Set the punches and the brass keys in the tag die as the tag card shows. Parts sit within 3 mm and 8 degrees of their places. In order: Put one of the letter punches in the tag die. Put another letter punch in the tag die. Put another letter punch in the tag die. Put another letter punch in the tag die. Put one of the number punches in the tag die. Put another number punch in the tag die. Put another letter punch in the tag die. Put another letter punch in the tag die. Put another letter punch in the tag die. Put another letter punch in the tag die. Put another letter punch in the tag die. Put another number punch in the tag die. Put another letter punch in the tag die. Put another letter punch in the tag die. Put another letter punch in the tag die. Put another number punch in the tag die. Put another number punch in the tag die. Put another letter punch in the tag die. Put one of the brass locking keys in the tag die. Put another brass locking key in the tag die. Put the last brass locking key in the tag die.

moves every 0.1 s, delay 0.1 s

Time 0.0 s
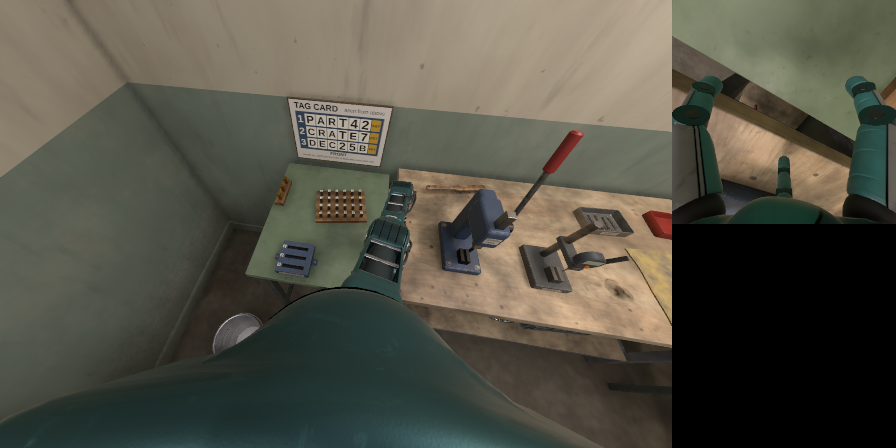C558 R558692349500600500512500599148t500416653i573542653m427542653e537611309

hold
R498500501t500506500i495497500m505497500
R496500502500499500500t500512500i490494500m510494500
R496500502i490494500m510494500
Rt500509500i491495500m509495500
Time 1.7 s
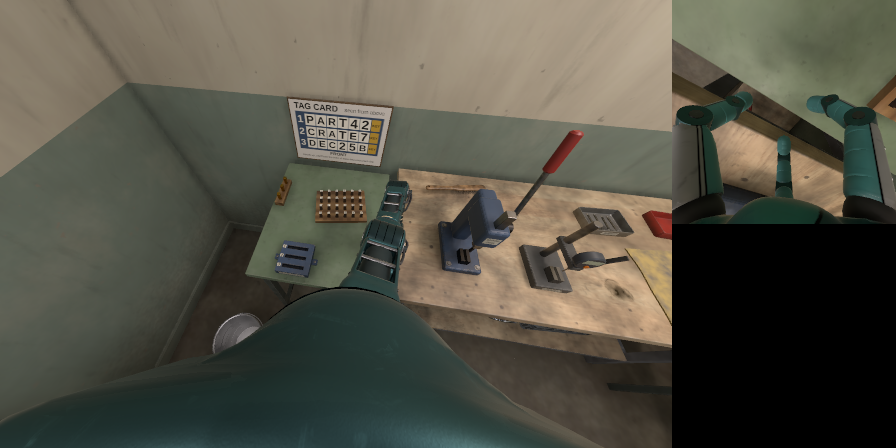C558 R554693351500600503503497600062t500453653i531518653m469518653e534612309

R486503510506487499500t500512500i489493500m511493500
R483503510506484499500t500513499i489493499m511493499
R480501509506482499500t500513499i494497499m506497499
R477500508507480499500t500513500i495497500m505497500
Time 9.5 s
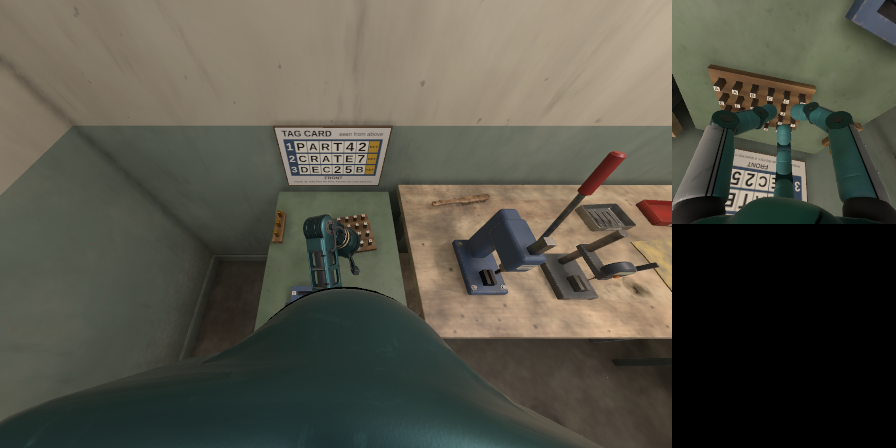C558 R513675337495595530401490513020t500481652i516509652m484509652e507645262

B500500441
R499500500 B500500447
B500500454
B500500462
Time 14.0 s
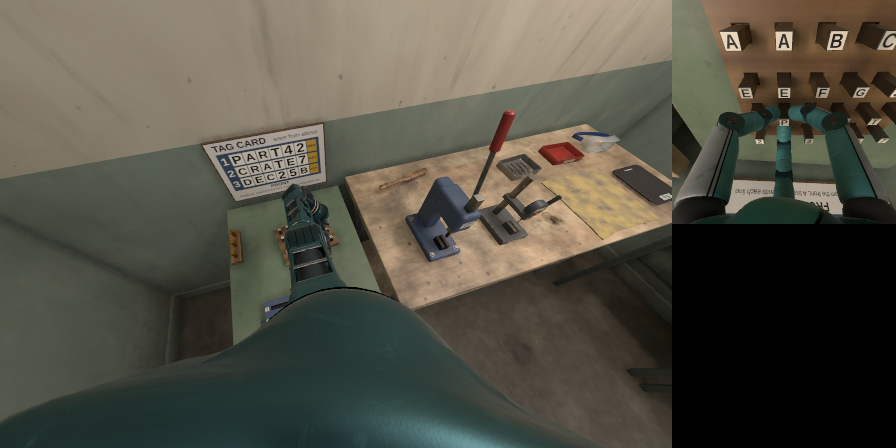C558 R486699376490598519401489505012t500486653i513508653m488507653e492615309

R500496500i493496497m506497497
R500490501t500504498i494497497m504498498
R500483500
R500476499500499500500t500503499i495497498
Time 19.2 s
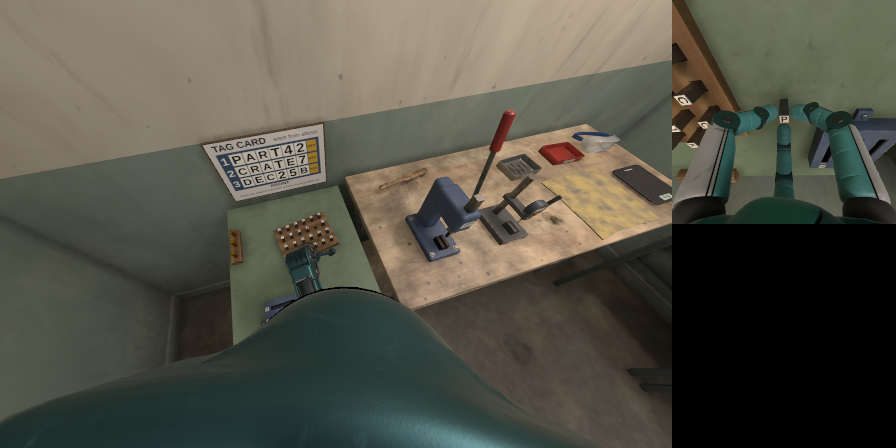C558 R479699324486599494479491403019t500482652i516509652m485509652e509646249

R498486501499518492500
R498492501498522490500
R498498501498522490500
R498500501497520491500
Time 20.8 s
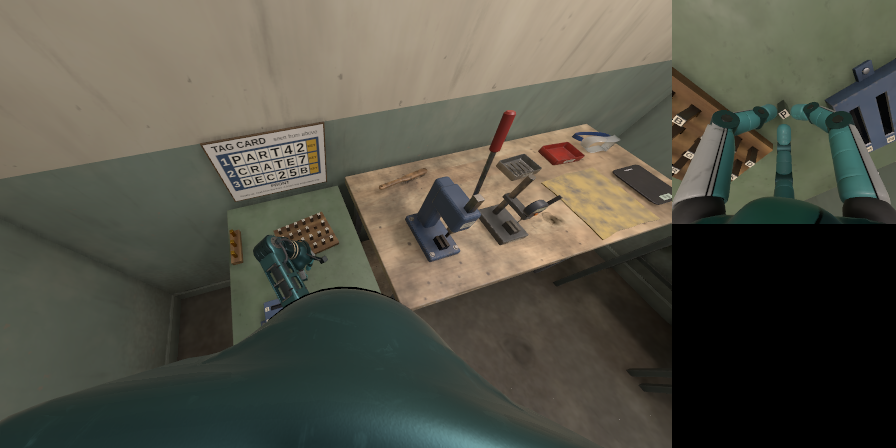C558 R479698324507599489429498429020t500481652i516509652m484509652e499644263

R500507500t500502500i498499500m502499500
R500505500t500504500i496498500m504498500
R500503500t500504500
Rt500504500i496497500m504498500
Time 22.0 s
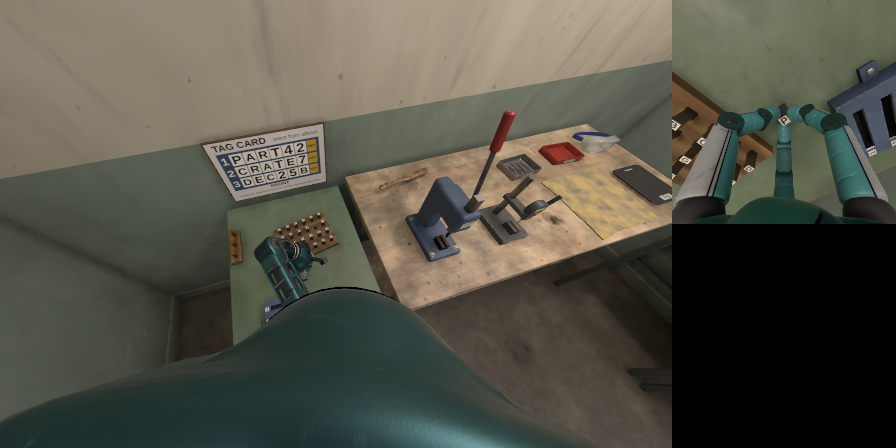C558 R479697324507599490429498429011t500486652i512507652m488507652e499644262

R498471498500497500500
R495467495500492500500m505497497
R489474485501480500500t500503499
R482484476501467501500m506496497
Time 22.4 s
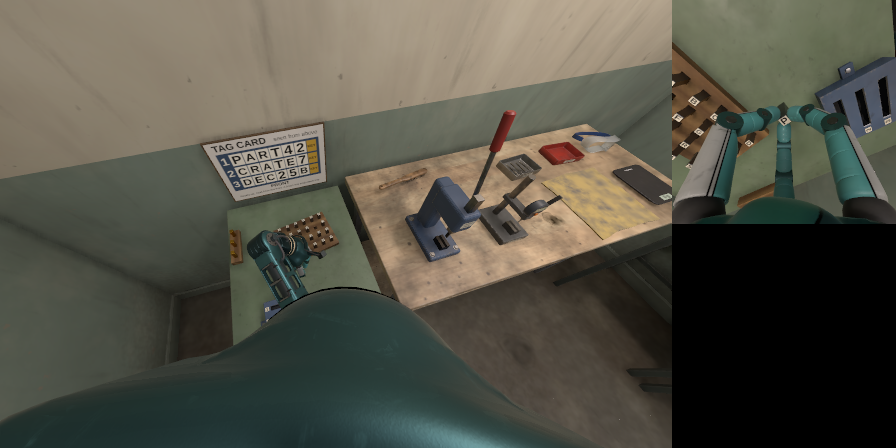C558 R476684321508599492441498419011t500486652i512507652m488507652e499644260

R478493472501461501500t500504499i494497497m506496497
R478497472501461502500t500504498
R479499473500462502500
R480500475500464502500t500504498
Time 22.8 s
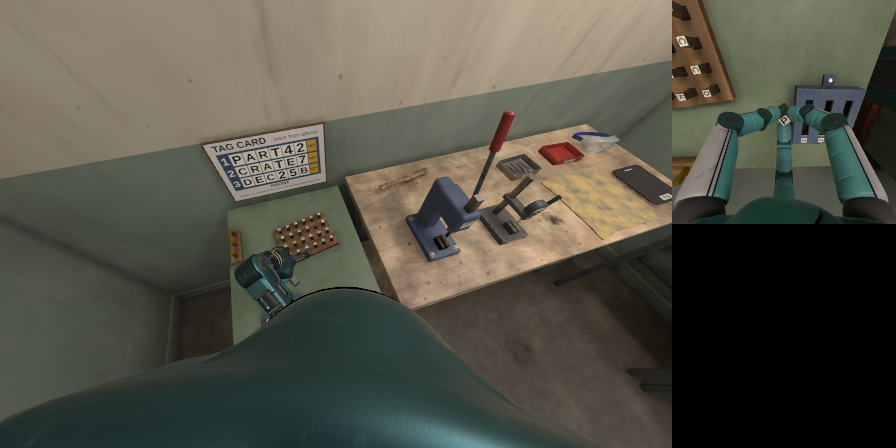C557 R467682309510600499495499400011t500486652i512507652m488507652e506646249

R482501477500467503500
R484500479499470503500
R485500481499473502500
R486502483500476502500
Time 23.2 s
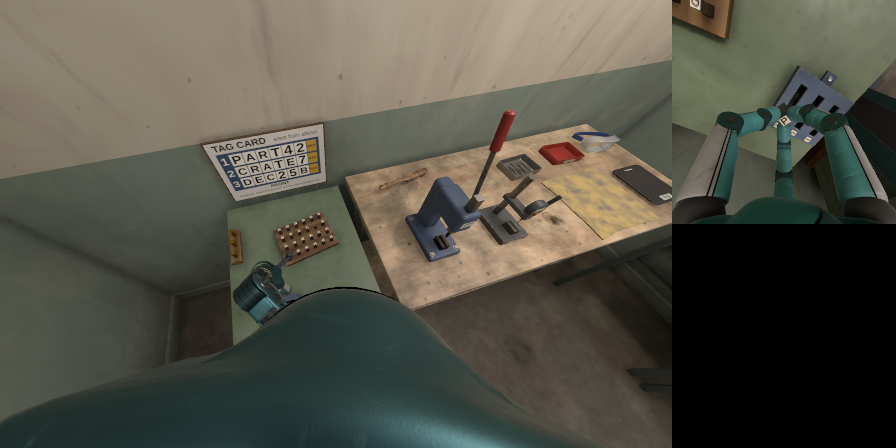C558 R460682300507600502541499409011t500486652i512507652m488507652e512647244

R489504486500480502500t500503499i495498498m505496497
R491505488499483501500i495497497m506496496
R493507491499487501500t500502499i496498498m504497498
R495509493500490500500m504497498
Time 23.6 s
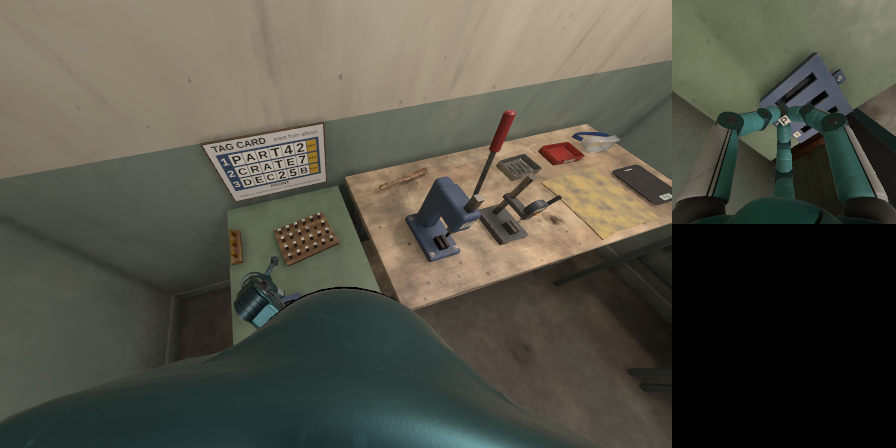C558 R456684295505600504562500422011t500486652i512507652m488507652e514646242

R497507496500494500500m504497498
R498505499500497501500t500503499i497498498m504496498
R500503500
hold
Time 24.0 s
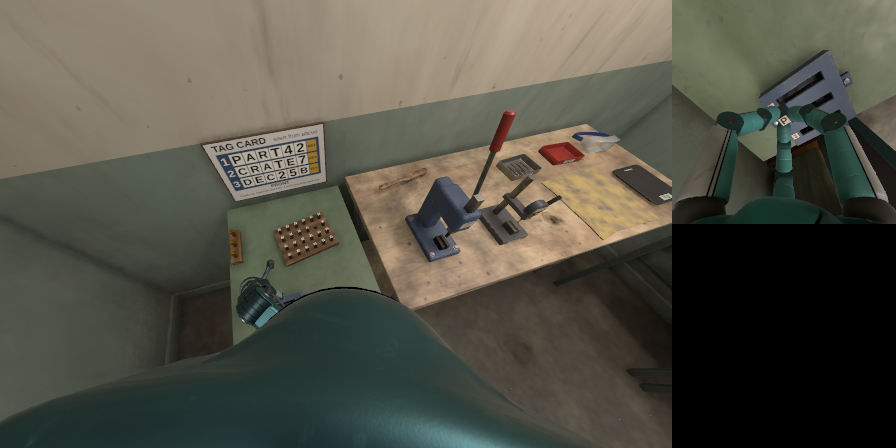C558 R455687293504600504568500427011t500486652i512507652m488507652e516646241

hold
R500500500
hold
R499503499499501500500
R499507498499502501500
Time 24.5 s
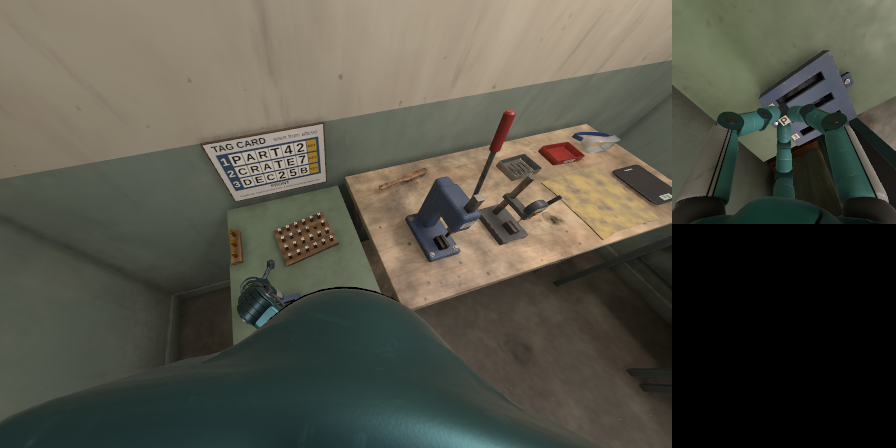C558 R454687293504600503568500426011t500486652i512507652m488507652e516646241

R499510499
R500513499m504496498
R500513499m504496498
R499512499m504496498
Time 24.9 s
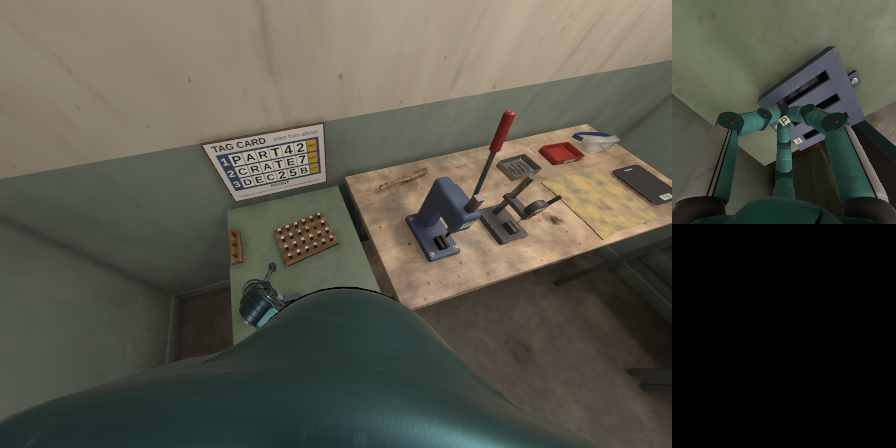C558 R454692293503600503567500426011t500486652i512507652m488507652e517646240

R498510500m504496497
R499509500m505496497
R499507500m505496497
R500505500m505496497
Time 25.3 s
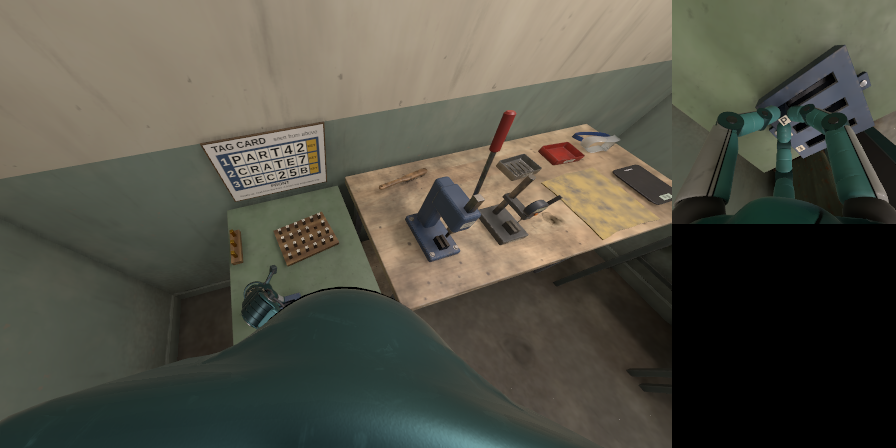C558 R454696293503600503567500426011t500486652i512507652m488507652e517646240

R500504500m505496497
R500504500t500504498m505496497
Rm505496497
Ri496498498m505496497
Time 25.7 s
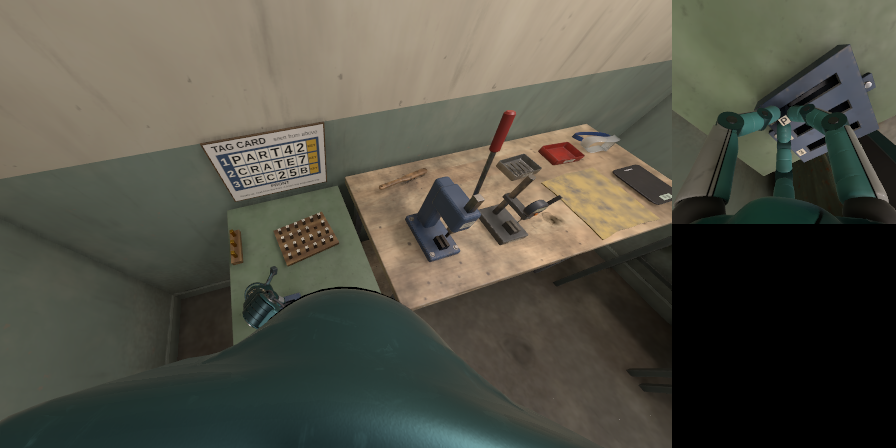C558 R454698293503600503567500426011t500486652i512507652m488507652e517646240

Rm505495497
Rm505495497
Rt500503499i497498499m504496498
Rt500501499i499499499m501499499
Rt500499500i501500500m499500500
Rt500499500i501501500m499501500
Rt500498500i502501500m498501500
Rt500498500i502501500
hold
Ri502501500m499501500
R500499500t500499500
R500496500m499501500
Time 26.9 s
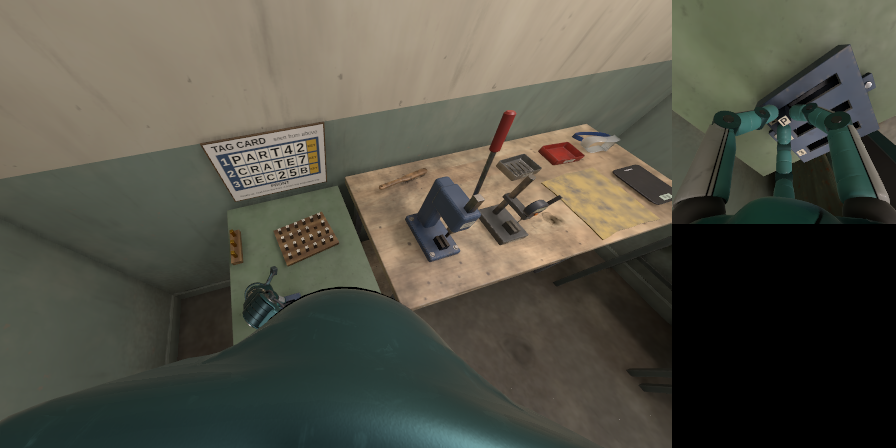C558 R454698293503600503567500426017t500483652i515509652m485508652e517646240

R500491500
R501484502500502500500
R503478506499505501500
R508480517496514502500t500499500
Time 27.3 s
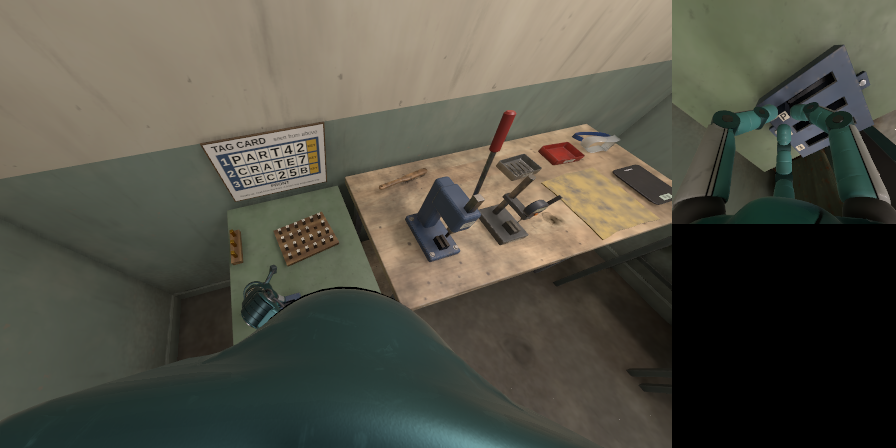C558 R454694293503600503566500425019t500482652i515509652m485509652e517646240

R512485529494525504500
R515490539492533505500
R517495545491537506500
R516498547491539507500
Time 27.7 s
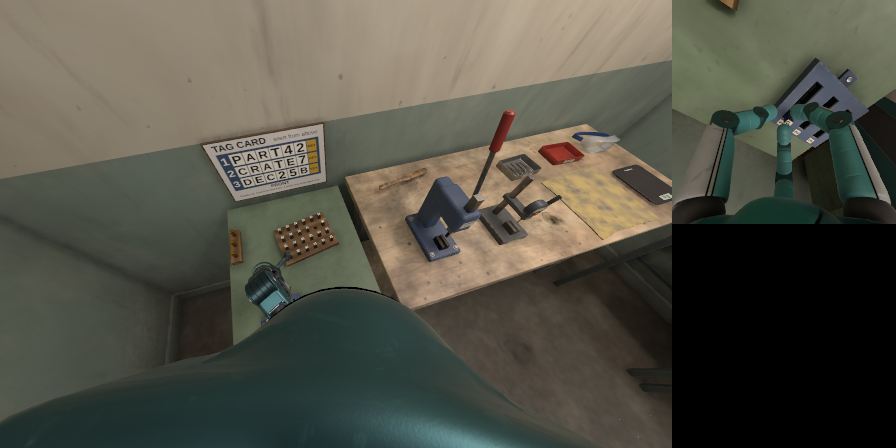C557 R458687304497600495537496407020t500481652i516509652m484509652e510647245

R515499548492540507500
R514499548492540506500
R514499548491540506500
R514499547490540505500
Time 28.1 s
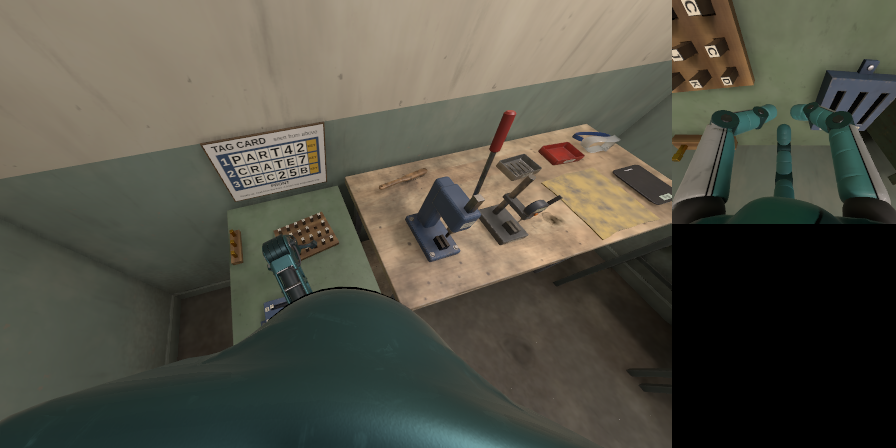C558 R464687325480597488480483404020t500481652i516509652m484509652e503645259

R515500545490539504500
R515501542490539503500
R516502539490540501500
R518502535490540499500
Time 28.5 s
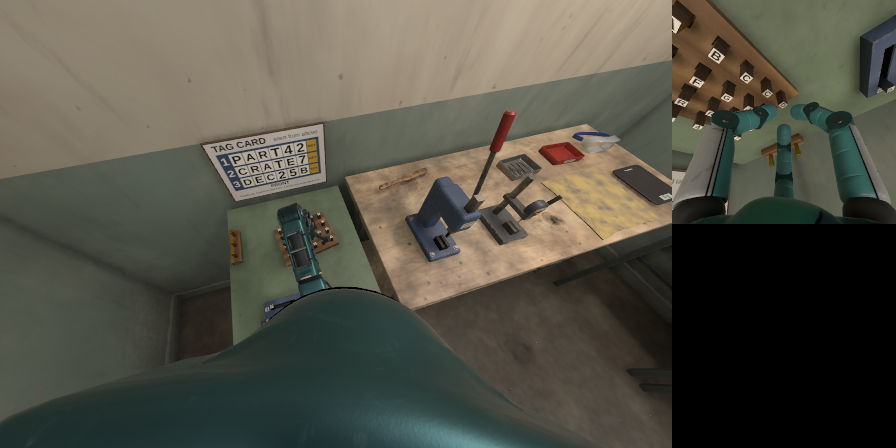C558 R471687347464593490427465442020t500481652i516509652m484509652e499637283

R519502531489539497500
R521502525489538494500
R521502519489536492500
R522502511489532490500
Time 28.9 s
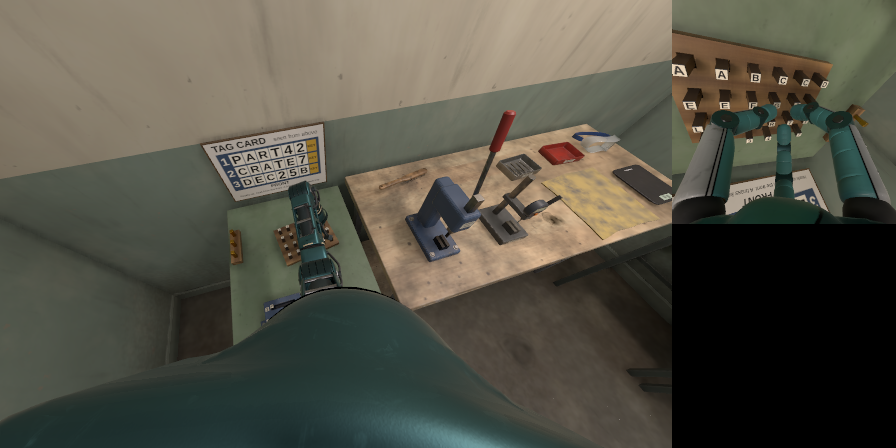C558 R479688359464593495407464492020t500481652i516509652m484509652e498629296

R521501505490529489500
R520500499491525489500
R518499496492521488500
R516500494494518489500
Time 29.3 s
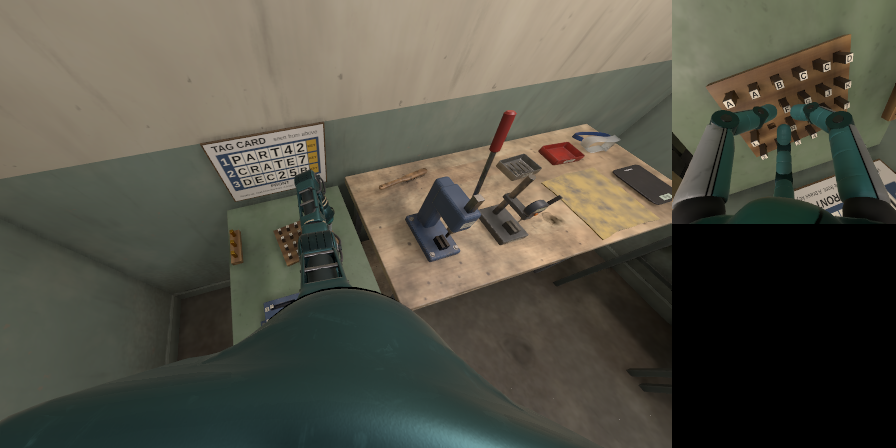C558 R489688361478597493411483542020t500481652i516509652m484509652e498615310

R513502493496516491500
R510505494500512493500
R507507496503509495500
R504508497504506497500
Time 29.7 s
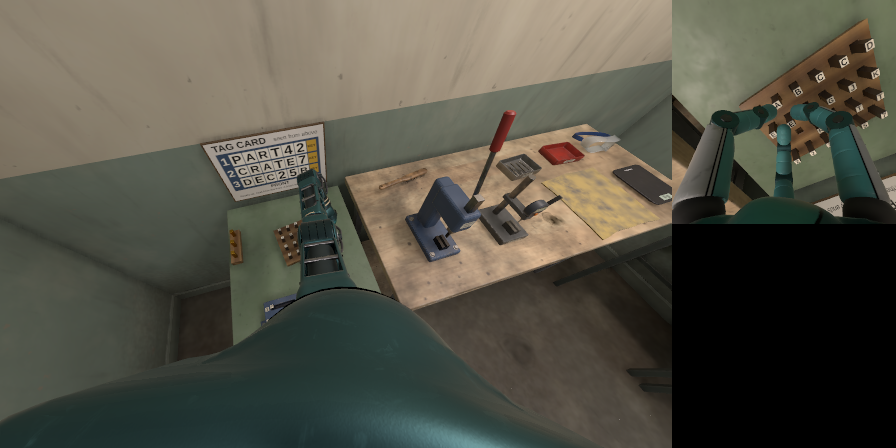C558 R495689359489599493420495560020t500481652i516509652m484509652e498614311

R502506498503504499500
R501503499502502500500
R500502500
hold
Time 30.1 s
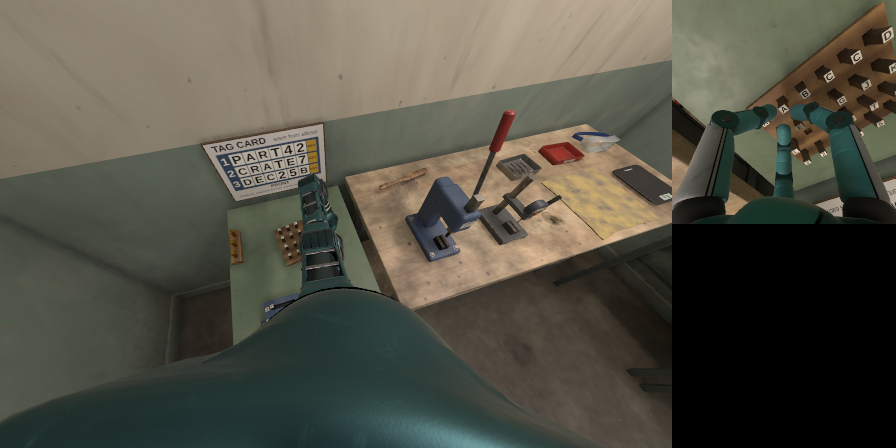C558 R496692358491600498424494565020t500481652i516509652m484509652e499618307

hold
R500503500
R500507500
R500510501501499501500
